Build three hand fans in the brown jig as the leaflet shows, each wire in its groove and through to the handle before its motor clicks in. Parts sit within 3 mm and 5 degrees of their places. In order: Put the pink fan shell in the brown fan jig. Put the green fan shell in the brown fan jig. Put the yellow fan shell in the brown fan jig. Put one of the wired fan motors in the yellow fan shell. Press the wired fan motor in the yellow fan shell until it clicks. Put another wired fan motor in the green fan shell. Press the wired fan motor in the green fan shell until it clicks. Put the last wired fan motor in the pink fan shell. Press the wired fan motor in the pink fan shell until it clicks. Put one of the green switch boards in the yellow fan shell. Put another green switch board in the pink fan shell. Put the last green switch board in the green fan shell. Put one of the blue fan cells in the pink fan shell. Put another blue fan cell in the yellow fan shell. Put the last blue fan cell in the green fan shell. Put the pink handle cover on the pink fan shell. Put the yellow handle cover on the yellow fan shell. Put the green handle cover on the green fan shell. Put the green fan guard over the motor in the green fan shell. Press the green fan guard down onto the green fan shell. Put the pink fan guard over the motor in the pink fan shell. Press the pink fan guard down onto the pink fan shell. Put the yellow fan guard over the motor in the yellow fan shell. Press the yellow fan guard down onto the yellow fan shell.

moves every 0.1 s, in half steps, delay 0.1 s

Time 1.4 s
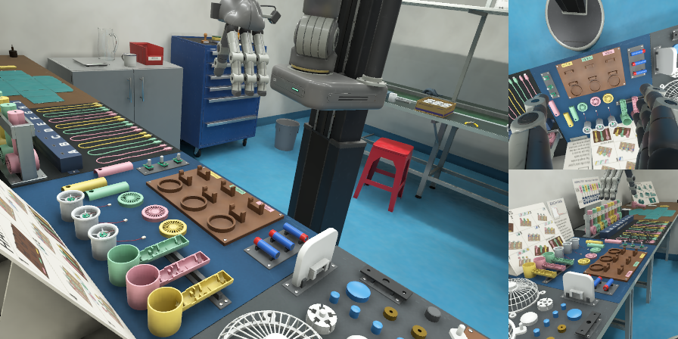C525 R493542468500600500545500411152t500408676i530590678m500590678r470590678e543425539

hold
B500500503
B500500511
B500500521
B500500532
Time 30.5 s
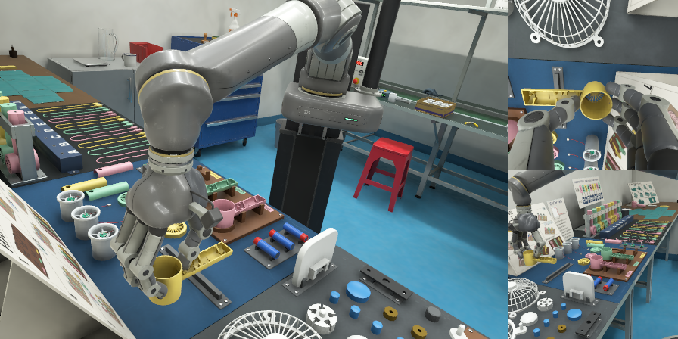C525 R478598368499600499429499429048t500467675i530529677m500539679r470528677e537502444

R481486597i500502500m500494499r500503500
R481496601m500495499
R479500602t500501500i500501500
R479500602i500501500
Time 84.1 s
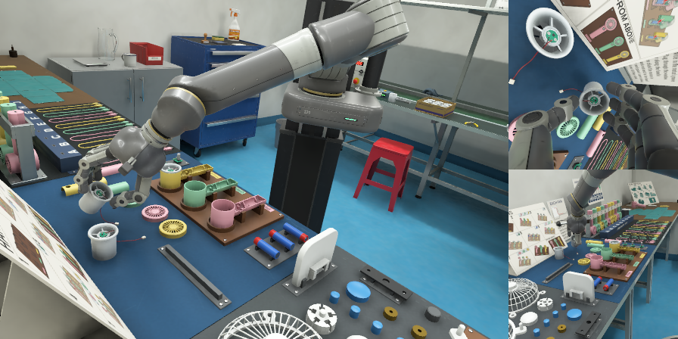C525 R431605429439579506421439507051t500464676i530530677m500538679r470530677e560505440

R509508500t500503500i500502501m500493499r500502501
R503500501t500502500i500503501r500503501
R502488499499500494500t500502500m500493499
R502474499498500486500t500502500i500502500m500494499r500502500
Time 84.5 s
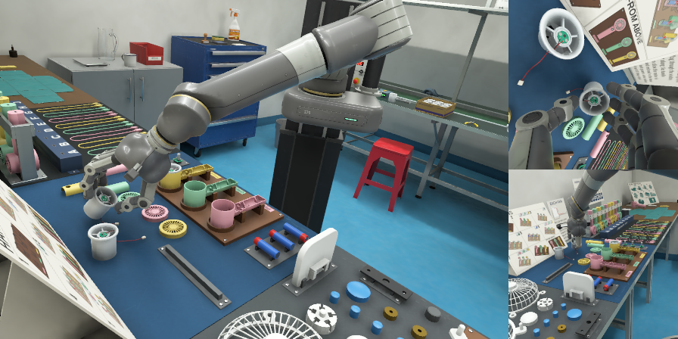C525 R433607429439579506421438507052t500463676i530531678m500538679r470531678e561505440

R498456501498500477500
R495446503498500468500
R494444501497500464500t500502499i500501500r500501500
R494450501497500466500
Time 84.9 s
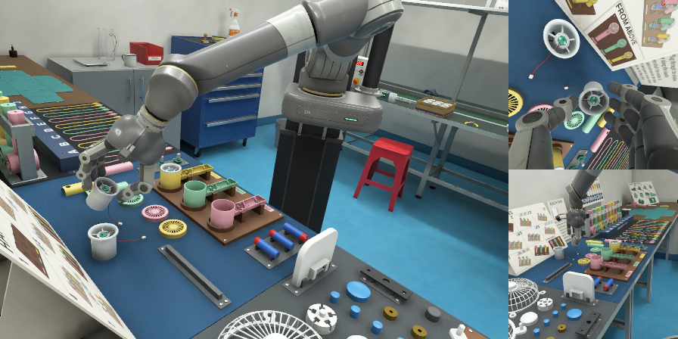C525 R434599429453588504412452508052t500462676i530533678m500538679r470532678e553494444

R496468500499500478500t500503499
Rt500506499i500499500m500493499r500499500
Rt500509498i500497499m500491498r500497499
Rt500511498i500496499m500490498r500496499
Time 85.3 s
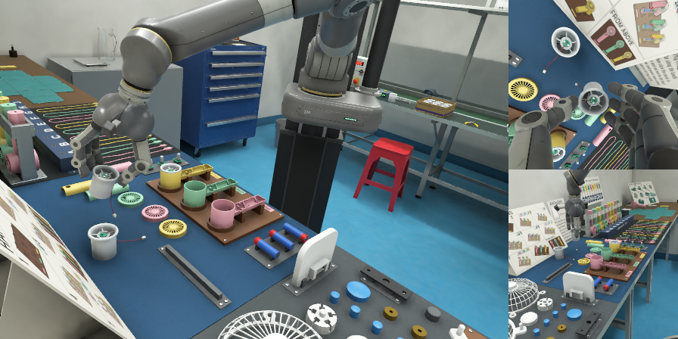C525 R433592429467594503406467508052t500462676i530533678m500537679r470533678e544488448

Rt500509498
Rt500507499i500499500m500492499r500499500
Rt500505499i500501501m500492499r500501501
Rt500503500i500502501m500493499r500502501
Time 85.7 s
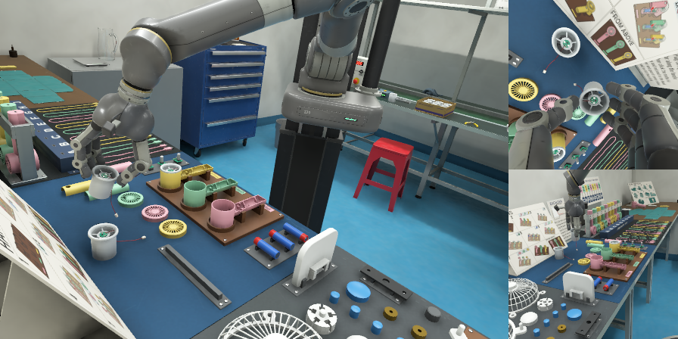C525 R433592429467594503406467508051t500464676i530530677m500538679r470529677e544488448

Rt500502500i500502501m500493499r500502501
R503490503501494497500i500502500m500494499r500502500
R508478507499488494500t500502499
R510468513499482487500e486462526
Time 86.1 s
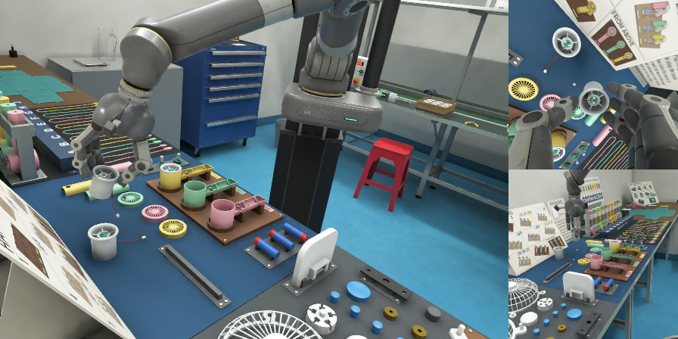C525 R434591429468595503405468506052t500463676i530532678m500538679r470531678e544487449

R514462516500476485500t500502499i500501500
R519462518501472482500t500503500m500493499
R527466520502472481500t500506499i500498500m500492499r500498500
R535474523504472480500t500510498i500497499m500491498r500497499
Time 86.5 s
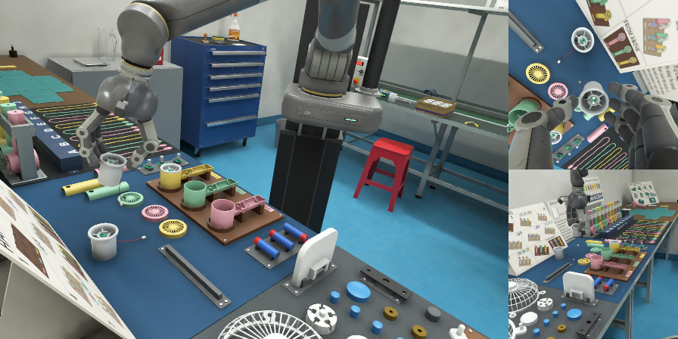C525 R437584432478598497403478490052t500462676i530533678m500537679r470532678e540477456

R543484526505472482500t500509498
R549492530507472481500t500507499i500499500m500493499r500499500
R553496533507472481500t500504499i500501500r500501500
R555498532507474481500t500503500m500493499
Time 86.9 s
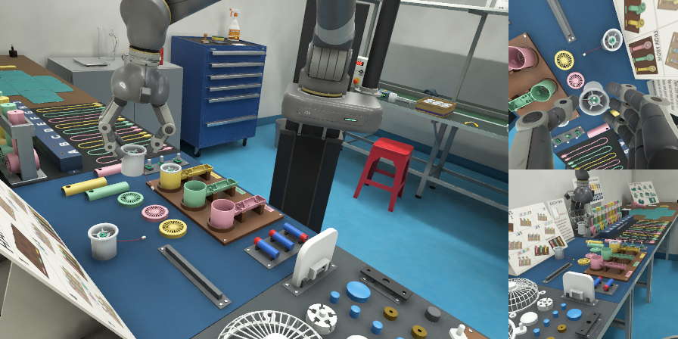C525 R447580438492600497406492468051t500464676i530531677m500538679r470530677e538469464

R557500533509474482500t500502500i500502501m500493499r500502501
R554500530508476485500m500494499
R549504526508480488500t500502500
R541508523507484490500r500501500
